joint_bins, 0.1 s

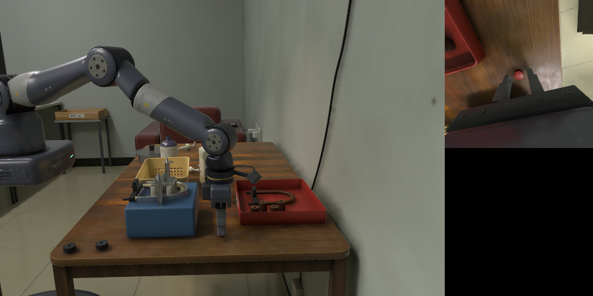R joints 22 83 32 0 65 -21, 662 -242 25, 0 0 -100, -1 -100 0, 36. Torso joints 537. Base. Camera 650 -1049 414, 2 97 -23, 100 -3 -2

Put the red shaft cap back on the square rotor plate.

128 128 128 128 128 128 84 128 128 128 128
